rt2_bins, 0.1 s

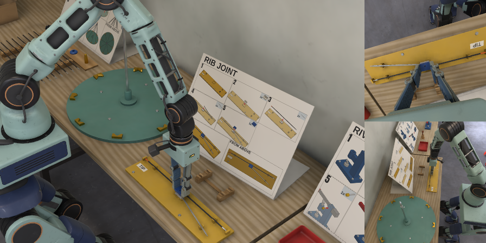R 326 -321 47, 0 1 -100, 0 100 1, 29. Base. Camera -413 -1257 1217, 49 62 -62, 78 -62 0

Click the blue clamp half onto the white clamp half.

0 128 128 128 128 128 128 255 128 128 128
